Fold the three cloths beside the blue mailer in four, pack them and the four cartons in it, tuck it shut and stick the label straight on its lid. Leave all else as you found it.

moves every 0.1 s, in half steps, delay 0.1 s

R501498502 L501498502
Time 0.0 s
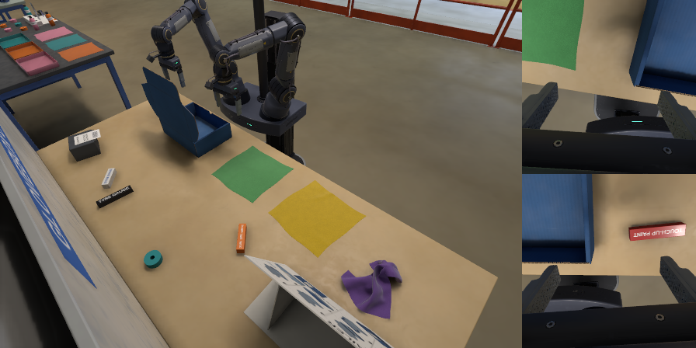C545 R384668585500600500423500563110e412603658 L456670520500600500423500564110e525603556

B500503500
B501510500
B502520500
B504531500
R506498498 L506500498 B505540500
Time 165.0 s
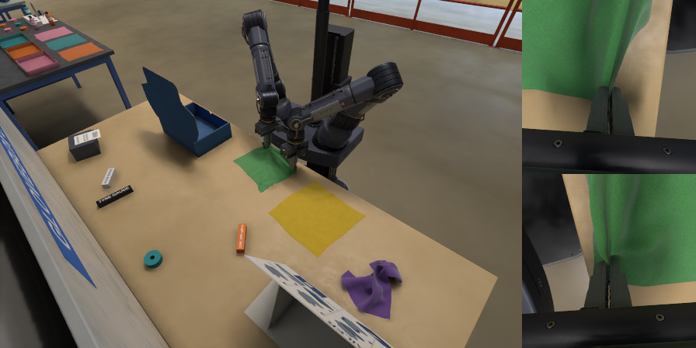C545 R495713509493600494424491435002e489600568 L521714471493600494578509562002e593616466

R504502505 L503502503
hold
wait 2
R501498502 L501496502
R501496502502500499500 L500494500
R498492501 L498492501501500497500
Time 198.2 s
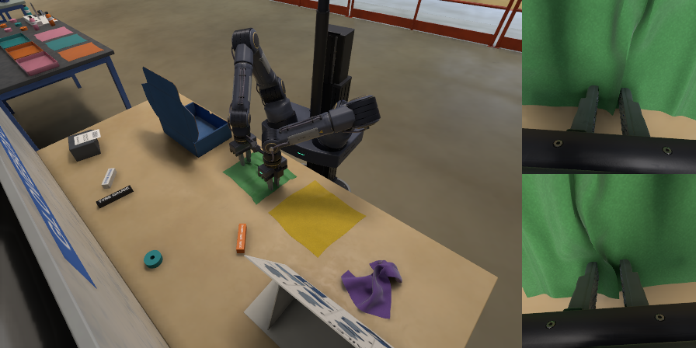C545 R470717486500600500423500436023e479609546 L500717448500600500577500564023e574633448

hold
R501508504
hold
R501506502500500500497 L501506502500502500496
R501506502500500500496
L501506502502500499500
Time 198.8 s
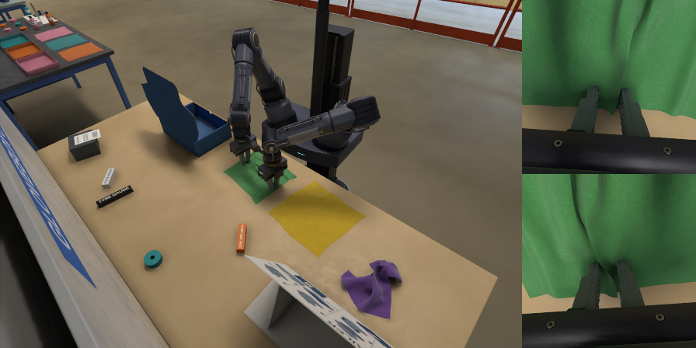C545 R470717486500600500423500436017e479609546 L500717448500600500577500564019e574633448

R501508502
hold
hold
R501506502500500500497 L501506502500500500496
hold
hold
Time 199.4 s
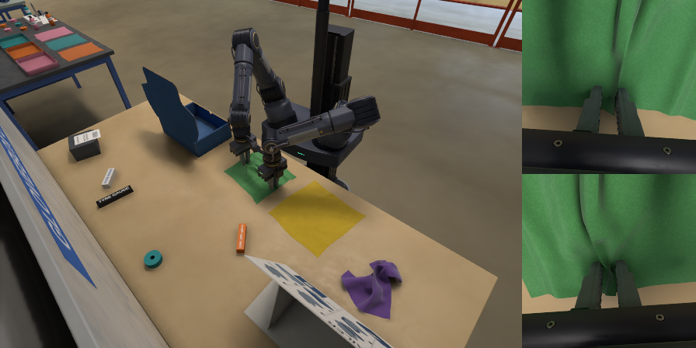C545 R470717486500600500423500436015e479609546 L500717448500600500577500564016e574633448

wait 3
R501508502500500500497 L503506503500500500496
hold
L501506502
R501506502 L501506502
hold
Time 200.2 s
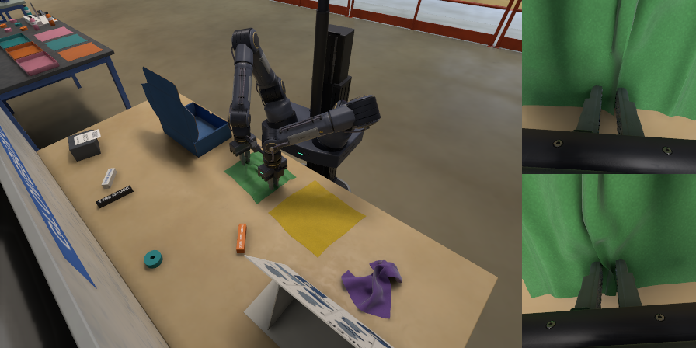C545 R470717486500600500423500436012e479609546 L500717448500600500577500564013e574633448

hold
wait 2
R501508504500500500497 L501506502502500499496
hold
R501506502
hold
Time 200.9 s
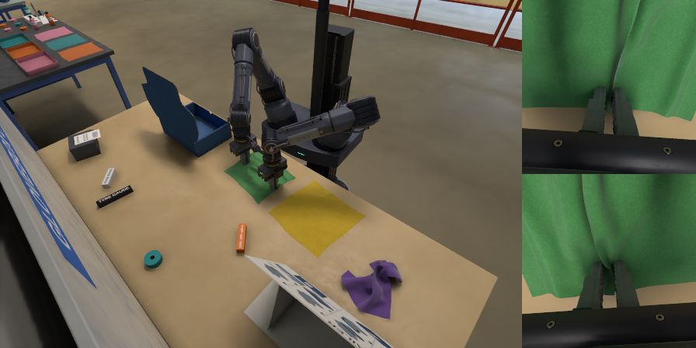C545 R470717486500600500423499436009e479609546 L500717448500600500577500564008e574633448

hold
R501508502
R501508502500500500497 L501506504499500498497
R501506502
R501506504500500500504
hold
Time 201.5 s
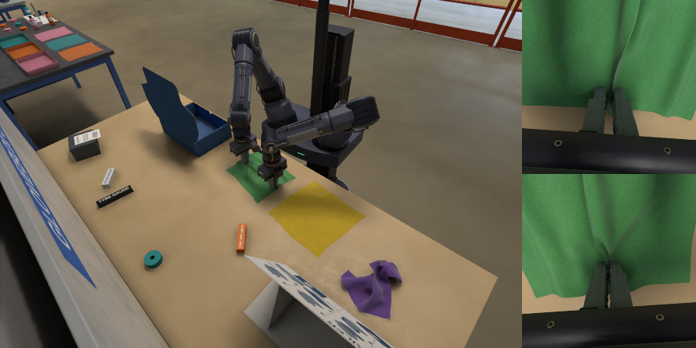C545 R470717486500600500423500436003e479609546 L500717448501600500577500564008e574633448

L503506501500500500505
R501508502
R501498502500500500500 L501498502
hold
R501500502
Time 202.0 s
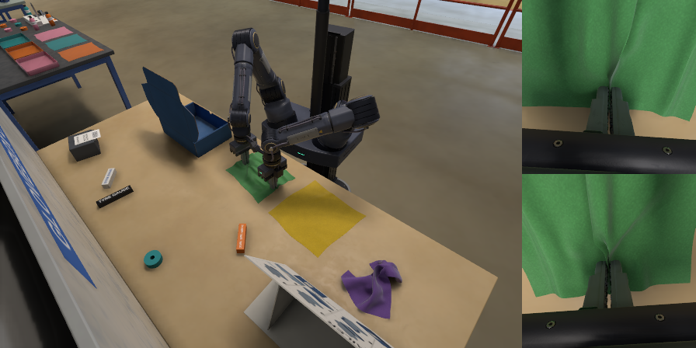C545 R470717486500600500423499437004e479609546 L500717448501600500577500564005e574633449

L501500502
hold
L501500502500500500497
R501500502500500500495
R501502502 L501502502
R501504502
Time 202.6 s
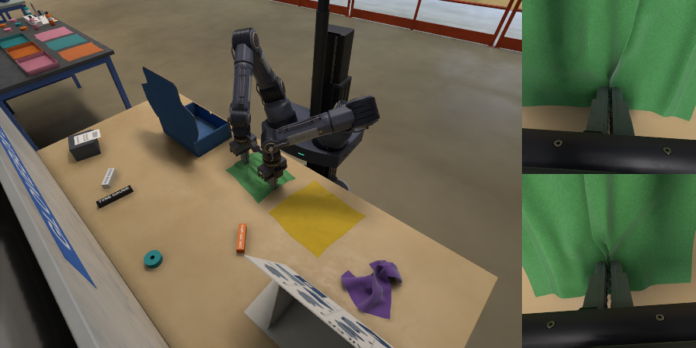C545 R470717486500600500423499436004e479609546 L500717448501600500577499564002e574633448

R501506502
L501504502
R501504502
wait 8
R501500502 L501500502
R501494502 L501494502
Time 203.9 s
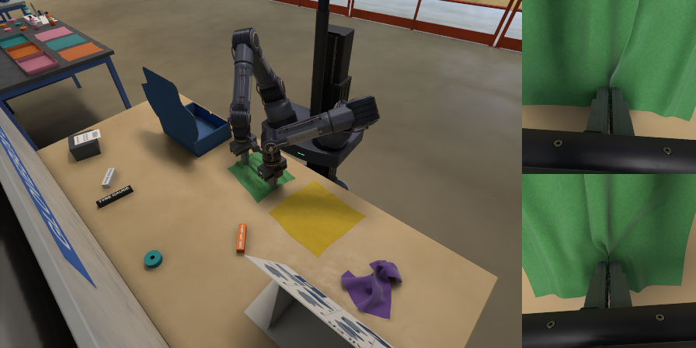C545 R471717486500600500423499437002e479609546 L500717448501600500577500564002e574633448

R501482502 L501482502
R499470503 L501470502
R498462501 L501464502
R497458499500498500500 L501460502501500502500
R497458499 L500458500
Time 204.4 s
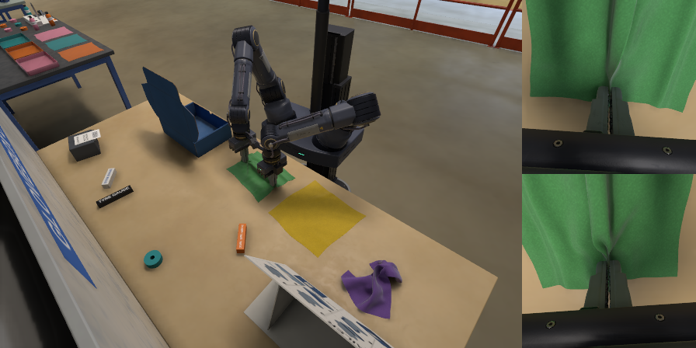C545 R470711485500600500423499436002e479607551 L500711449501600500577500564002e575630451

R497458499 L500460500
R497460497500498500500 L501460502
R497460497 L500458500500498500500
R494460496500498500500 L499460498500496500500
R494460494502496499500 L499460496
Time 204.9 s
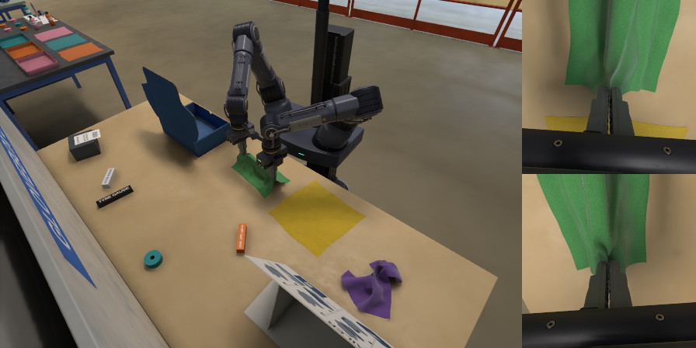C545 R469701484500600499424499435002e479606554 L500701448500600500576500565002e577627453

R491460490 L496460495498498501500
R491462490500498500500 L496460493500496500500e496498501
R491464492 L496464493500496500500e496500499
R493470492500498500500 L498470492
R496478493 L499476496
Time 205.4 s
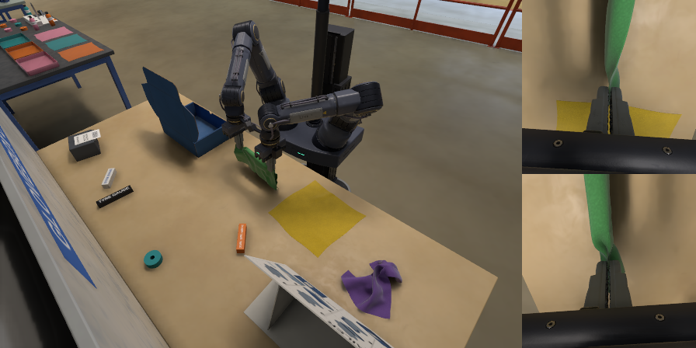C545 R467690482500600500425500433002e479606555 L499690446500600500574500567002e577625455

R497488497500498500500 L499486498
R500494500
hold
hold
L501498502500498500500
